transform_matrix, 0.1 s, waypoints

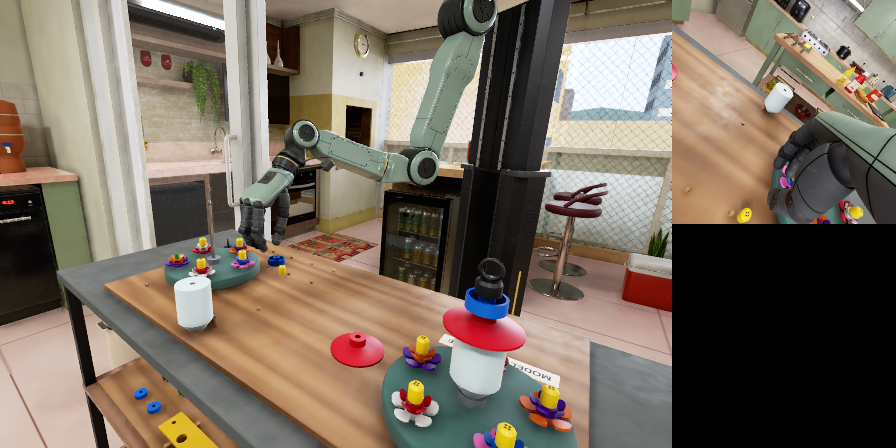R 624 89 103, 1 -1 -100, 85 52 0, 26, tips 20 34 148, 31 79 150, 8 78 149, -13 48 79. Base. Camera 725 826 345, -33 -91 -26, -94 33 3
matrix: -0.522 0.853 0.007 0.624 0.853 0.522 -0.007 0.089 -0.010 0.002 -1.000 0.103; gripper: 0.026; thumb: 0.020 0.034 0.148; index: 0.031 0.079 0.150; middle: 0.008 0.078 0.149; ring: -0.013 0.048 0.079
base: 0.000 0.000 0.000

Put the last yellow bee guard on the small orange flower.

matrix: -0.583 0.812 -0.002 0.606 0.812 0.583 -0.001 0.081 0.000 -0.002 -1.000 0.093; index: 0.031 0.078 0.150; ring: -0.013 0.049 0.079
